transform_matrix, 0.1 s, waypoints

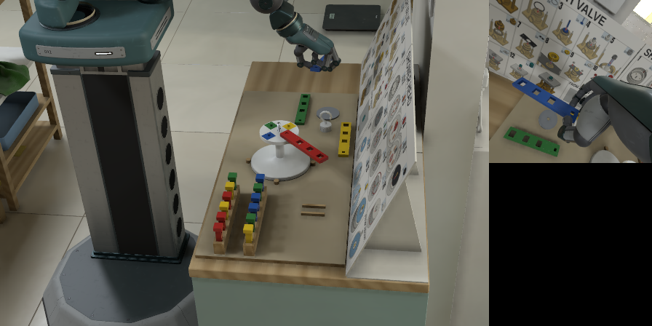R -21 562 141, -21 -3 -98, 18 98 -7, 11, tips 17 29 107, 19 64 107, 7 45 63. Base. Camera 1602 710 1061, -79 -17 -59, -16 98 -6
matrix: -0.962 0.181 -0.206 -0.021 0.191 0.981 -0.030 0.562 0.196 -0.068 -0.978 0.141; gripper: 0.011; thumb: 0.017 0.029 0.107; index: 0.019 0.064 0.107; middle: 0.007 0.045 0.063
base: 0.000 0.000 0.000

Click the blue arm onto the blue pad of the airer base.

matrix: -0.971 -0.202 0.126 0.025 -0.230 0.937 -0.264 0.543 -0.065 -0.286 -0.956 0.140; gripper: 0.000; thumb: 0.017 0.033 0.105; index: 0.019 0.056 0.103; middle: 0.007 0.044 0.063
base: -0.001 0.000 0.000
